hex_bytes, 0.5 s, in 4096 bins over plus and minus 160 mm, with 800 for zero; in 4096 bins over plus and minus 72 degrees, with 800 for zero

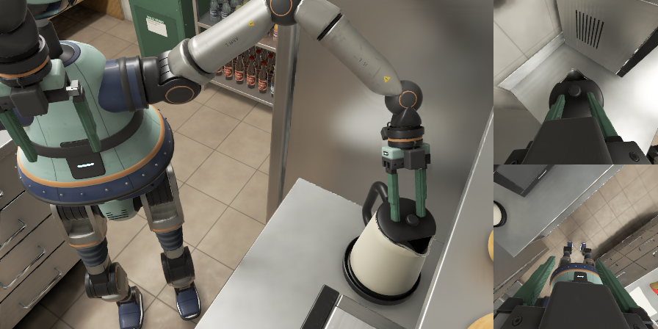R -272 446 420, 0 100 0, -97 0 -23, 80. L 322 690 472, 12 79 -60, -98 -1 -21, 44. Camera 1829, 0 75 66, 100 0 0

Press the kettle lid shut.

8018018008008008000007FB8037D180080080073F
